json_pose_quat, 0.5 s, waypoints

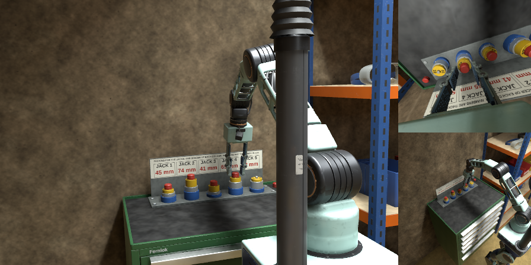R 678 -27 106, 21 0 -98, 2 100 0, 40. Base. Camera -647 432 440, 96 -23 -13, -24 -97 -3
{"arm": {"position": [0.678, -0.027, 0.106], "rotation": [0.104, 0.010, 0.995, 0.001], "gripper": 0.040}, "base": [0.000, 0.000, 0.000]}

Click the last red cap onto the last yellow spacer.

{"arm": {"position": [0.660, -0.082, 0.137], "rotation": [0.110, 0.012, 0.994, 0.002]}}
